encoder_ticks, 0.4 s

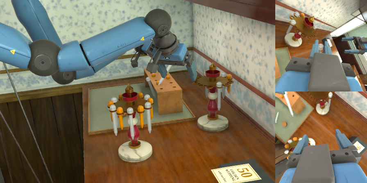R joints -34 52 54 24 -84 -46, 615 254 301, 8 54 -84, 99 -14 0, 94. L joints 53 10 101 68 -80 -28, 527 474 285, 91 -31 -28, -9 -80 59, 20. Torso joints 781. Base. Camera 897 -709 637, -38 85 -36, 92 38 -8
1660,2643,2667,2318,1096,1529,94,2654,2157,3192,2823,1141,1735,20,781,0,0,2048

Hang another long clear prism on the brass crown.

1661,2643,2668,2319,1095,1529,94,2605,2213,3111,2896,1184,1526,7,781,0,0,2048
